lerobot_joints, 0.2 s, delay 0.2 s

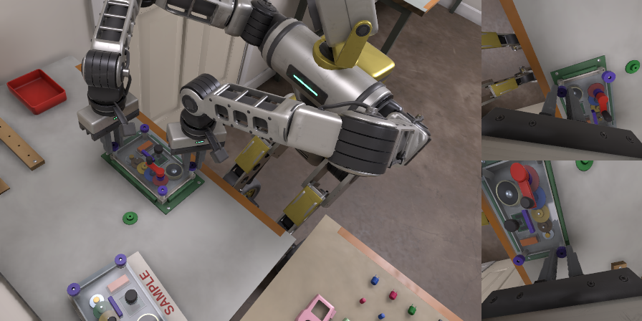R joints 108 38 -104 90 -76 87 -48, 488 -184 60, 0 0 -100, 99 14 0, 18. L joints 122 3 -114 94 -57 69 146, 378 -45 60, 0 0 -100, 93 -38 0, 17. Torso joints 254. Base. Camera 719 316 737, -51 -36 -78, -74 65 18
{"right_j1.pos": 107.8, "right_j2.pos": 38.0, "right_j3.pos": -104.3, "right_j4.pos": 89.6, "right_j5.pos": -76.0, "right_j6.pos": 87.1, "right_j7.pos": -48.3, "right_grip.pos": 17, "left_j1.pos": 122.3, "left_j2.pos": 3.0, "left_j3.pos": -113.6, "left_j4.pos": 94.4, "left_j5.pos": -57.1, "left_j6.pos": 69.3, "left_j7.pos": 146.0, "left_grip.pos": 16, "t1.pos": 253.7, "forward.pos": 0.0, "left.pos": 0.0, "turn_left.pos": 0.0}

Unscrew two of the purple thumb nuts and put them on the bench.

{"right_j1.pos": 107.9, "right_j2.pos": 37.5, "right_j3.pos": -104.1, "right_j4.pos": 88.0, "right_j5.pos": -75.8, "right_j6.pos": 87.6, "right_j7.pos": -49.5, "right_grip.pos": 0, "left_j1.pos": 122.8, "left_j2.pos": 3.8, "left_j3.pos": -113.4, "left_j4.pos": 95.1, "left_j5.pos": -56.9, "left_j6.pos": 69.7, "left_j7.pos": 146.1, "left_grip.pos": 0, "t1.pos": 253.7, "forward.pos": -0.1, "left.pos": -0.1, "turn_left.pos": 0.0}
